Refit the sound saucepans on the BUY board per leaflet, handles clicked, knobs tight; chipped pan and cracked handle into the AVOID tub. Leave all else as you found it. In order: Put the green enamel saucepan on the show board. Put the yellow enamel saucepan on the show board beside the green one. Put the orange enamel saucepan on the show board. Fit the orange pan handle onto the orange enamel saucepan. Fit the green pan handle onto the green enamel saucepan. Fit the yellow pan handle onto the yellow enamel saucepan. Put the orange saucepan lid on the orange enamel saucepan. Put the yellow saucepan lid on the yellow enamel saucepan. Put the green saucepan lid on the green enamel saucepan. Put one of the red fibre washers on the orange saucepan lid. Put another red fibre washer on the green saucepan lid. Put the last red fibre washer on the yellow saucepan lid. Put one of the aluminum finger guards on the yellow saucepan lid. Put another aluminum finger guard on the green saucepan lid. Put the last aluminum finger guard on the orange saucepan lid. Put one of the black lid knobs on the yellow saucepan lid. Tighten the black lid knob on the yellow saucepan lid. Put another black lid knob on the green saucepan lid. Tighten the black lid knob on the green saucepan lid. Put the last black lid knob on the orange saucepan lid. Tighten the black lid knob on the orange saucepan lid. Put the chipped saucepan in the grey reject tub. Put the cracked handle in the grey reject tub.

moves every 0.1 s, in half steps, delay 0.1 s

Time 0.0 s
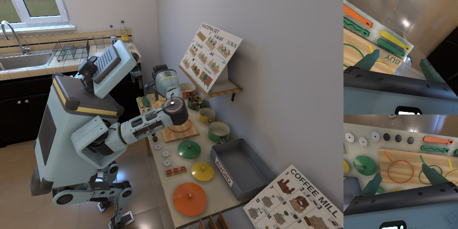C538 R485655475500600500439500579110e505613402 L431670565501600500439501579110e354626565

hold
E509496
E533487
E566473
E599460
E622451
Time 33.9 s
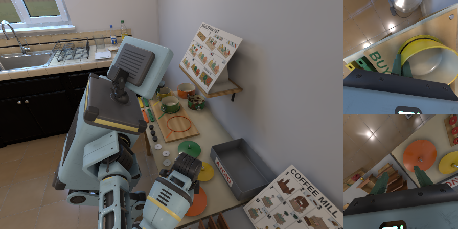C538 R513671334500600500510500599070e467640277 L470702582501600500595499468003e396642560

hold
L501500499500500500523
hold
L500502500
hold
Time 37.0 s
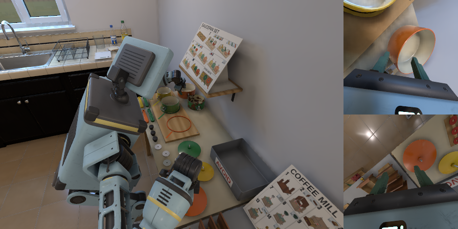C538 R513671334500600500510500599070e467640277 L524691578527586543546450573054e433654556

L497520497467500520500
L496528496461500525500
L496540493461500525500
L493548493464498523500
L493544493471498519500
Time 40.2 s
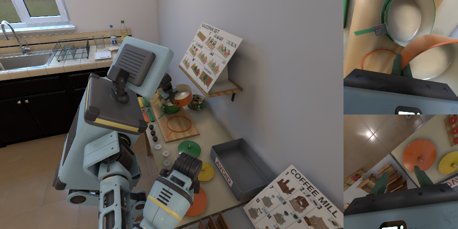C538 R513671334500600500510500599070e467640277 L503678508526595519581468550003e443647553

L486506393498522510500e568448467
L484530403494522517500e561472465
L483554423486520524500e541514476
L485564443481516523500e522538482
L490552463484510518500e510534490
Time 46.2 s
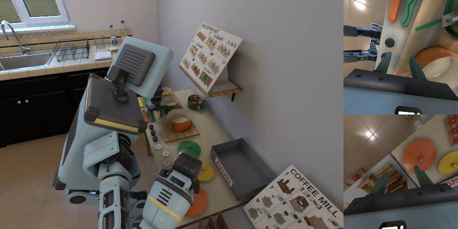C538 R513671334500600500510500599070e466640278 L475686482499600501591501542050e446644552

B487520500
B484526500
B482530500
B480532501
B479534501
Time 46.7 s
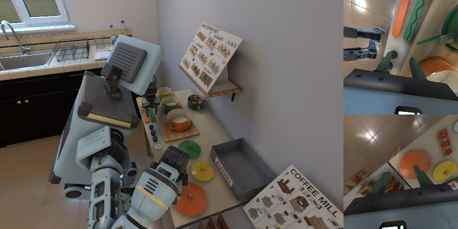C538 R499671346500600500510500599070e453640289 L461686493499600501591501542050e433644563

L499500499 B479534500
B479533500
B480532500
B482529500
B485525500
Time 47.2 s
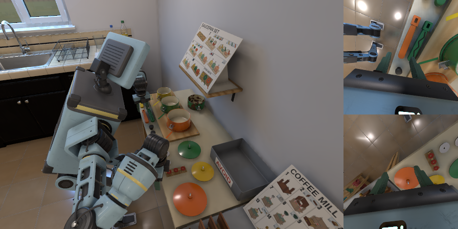C538 R482671360500600500510500599070e437640303 L444686507499600501591501542050e416644577

B488520501
B491515500
B494509500
hold
hold
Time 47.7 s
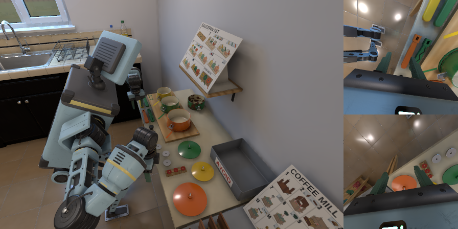C538 R476671365500600500510500599070e430640308 L438686512499600500591500542050e410644582

hold
hold
hold
L506510519500504500484
L516522537500508500500
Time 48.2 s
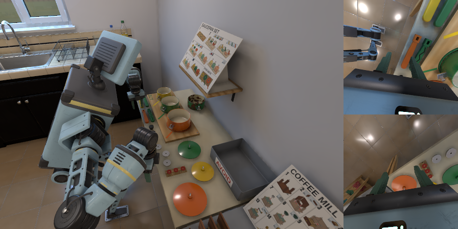C538 R476671365500600500510500599070e431640308 L439687512499600501591500542049e409644583

L523534560499512499500
L527542570499516499500
L519542556500512500500
L512534530501506499500
L505520512
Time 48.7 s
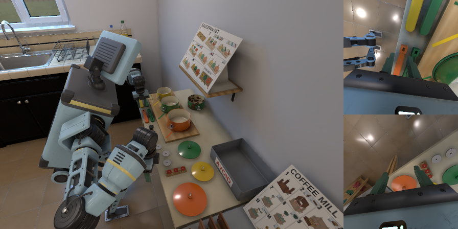C538 R476671365500600500510500599070e431640308 L444697527499600500595501532034e396649587

hold
L500502500
hold
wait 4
L501498499
hold
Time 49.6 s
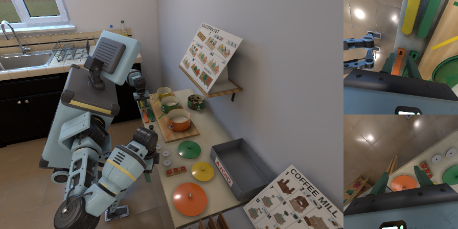C538 R476671365500600500510500599070e431640308 L445698528500600501595500531034e396649587

hold
hold
L501516499497502500500
L503530497
L500538497
L500538497
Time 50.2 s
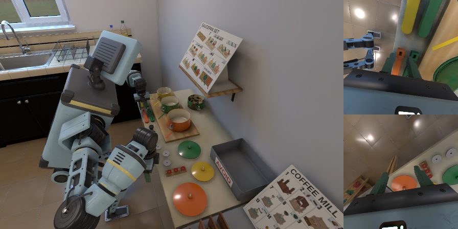C538 R476671365500600500510500599070e431640308 L445704527500600499595500531034e396652587

L499534499
L500526500
L500516500
hold
hold
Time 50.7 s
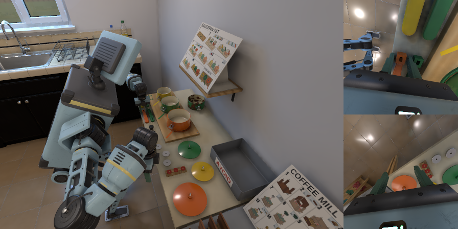C538 R476671365500600500510500599070e431640308 L445710527500600499595500531034e395654587

hold
L500498500500500500466
L500498500501498501500
L500498500
hold
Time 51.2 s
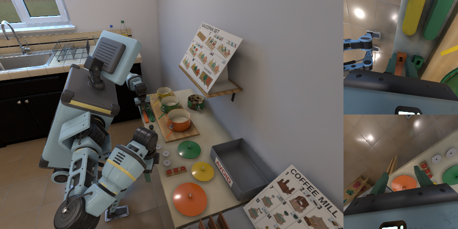C538 R476671365500600500510500599070e431640308 L445709527500600500595500531022e396654587

hold
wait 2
L503474497e507482502
L509450489500504500500
L534444457500518503500
L558452424500532506500
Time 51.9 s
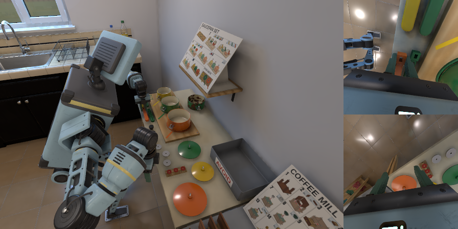C538 R476671365500600500510500599070e431640308 L450699521498600500597502522022e403651585

L572458407498536507500
L575464404497536508500
L575468404497536506500e607482415
L575470401496534504500e596478409
L575470401496534504500e585478403
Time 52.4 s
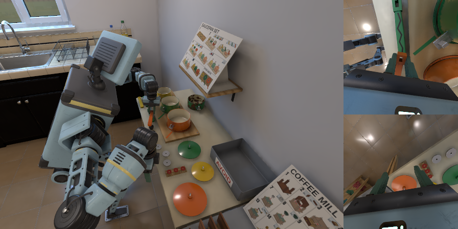C538 R476671365500600499510501599070e431640308 L468691497492600500599508492022e434647562

L575472401495534507500e573458402
L576472403494534505500e567454392
L576472403494534505500
L575474404493534504500
L570478411493532504500
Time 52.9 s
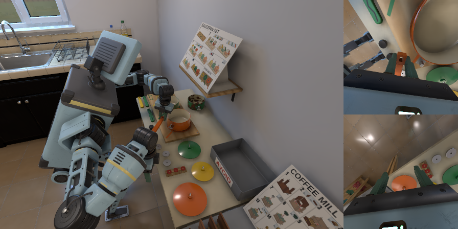C538 R476671365500600500510500599070e431640308 L489683469484599499590514459022e451639531

L554492434496524501500
L533506459497516500500
L516510485
L506508497
hold
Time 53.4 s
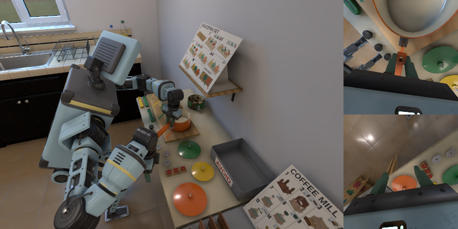C538 R476671365500600500510500599070e431640308 L497683459483599499584514447022e454638516

L500502500
hold
hold
hold
L505504514499500501500
L510508526
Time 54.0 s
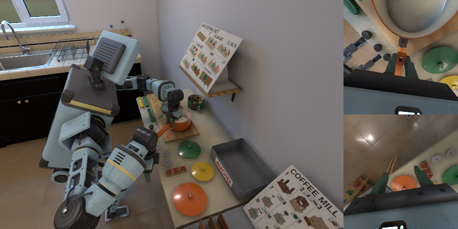C538 R476671365500600500510500599070e431640308 L497684460483599499584514447022e454639516

L510510529
L509508524
L505510514
L501512504e500502503
L499508499e500498500
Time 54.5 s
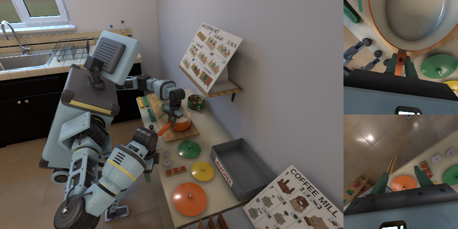C538 R476671365500600500510500599070e431640308 L499687465483598498584514447022e454640519

L496502498e500498503
L493502498
L493504498499500499500
L496506498501500483500
L497506500503500468500
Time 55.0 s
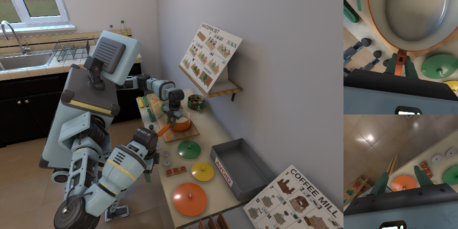C538 R477671365500600500510500599070e431640308 L498688464489599499585509447022e453640523

L499502501502500476500
hold
L501500501500500500500
hold
hold
L501510501
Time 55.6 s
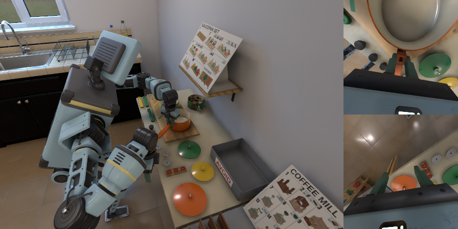C538 R476671365500600500510500599070e431640308 L498688464500600499585500447022e452640526

L501522501501498499500
L504528502
L504524502
L504516502
hold
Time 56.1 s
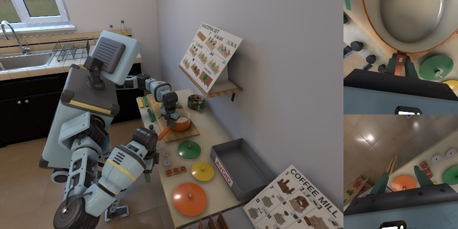C538 R476671365500600500510500599070e431640308 L498692464500600500586500448022e452642526

hold
L504510502
L504506502501500499512
hold
hold
L500500500
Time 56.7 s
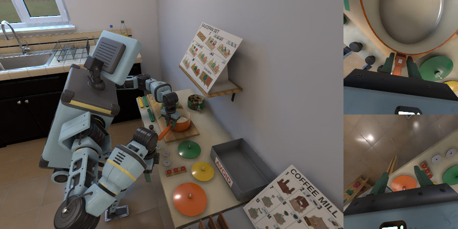C538 R477671365500600500510500599070e431640308 L499693465500600500586500448034e452642526

L499494501
L498476504
L494458511500498500500e498472513
L476458544500490500500e488474549
L457470580500482500497e472486588
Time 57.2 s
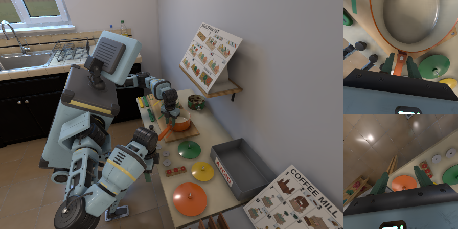C538 R476671365500600500510500599070e431640308 L496685469501600500587500451034e451638531

L448480600500478500500e459494606
L445486605501476501500e452498601
L444492604500478503500e444502598
L444498604500480503500e437504594
L443502607500480503500e428506591
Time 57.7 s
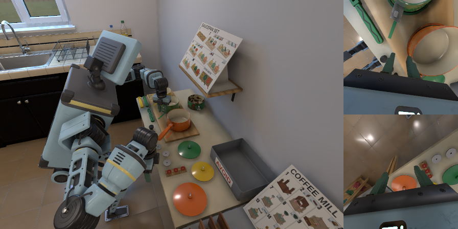C538 R476671365500600500510500599070e431640308 L482682497501600500595499470031e437638559

L443502607501478501500e420504587
L442500605501478501500e415502579
L444500604501478501500e409504573
L445500605499478501500e406504563
L444500604500478503500e402504556
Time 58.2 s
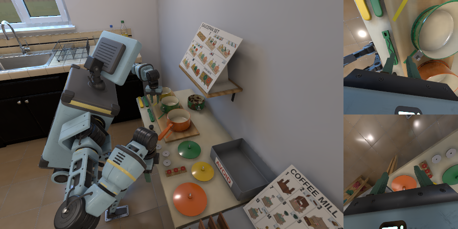C538 R476671365500600500510500599070e431641308 L467682527500600500600500490031e413639581

L444500604501478501500e399500547
L446502604500478500500e397498538
L446504604500480500500e397500530
L445510603501480501500e400500522
L445526600501478501500e402504515
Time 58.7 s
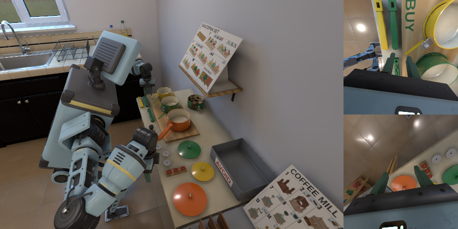C538 R476671365500600500510500599070e431640308 L451683555500600500599500511031e384639591

L450538596500478500500e411506506
L453554587500478500500e422508501
L459562576501480501500
L472556553501486501500
L486542529501492499500
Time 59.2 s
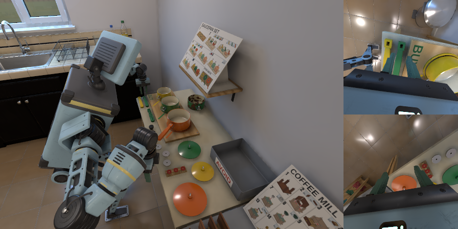C538 R476671365500600500510500599070e431640308 L440698578500600500595500530031e365641592

L494522511
L499508501
hold
hold
hold
L500518497499498501500
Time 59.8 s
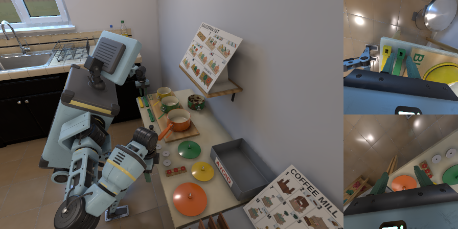C538 R476671365500600500510500599070e431640308 L439700579500600501595500530031e363641592

L500538494
L500544497
L500538500
L500522500
hold
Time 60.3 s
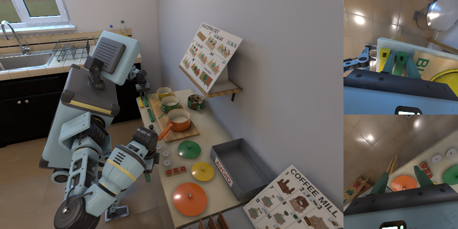C538 R476671365500600500510500599070e431640308 L439709578499600500595501531031e364643592

L500502500
hold
L500502500500500500469
hold
hold
L499502499499500499500
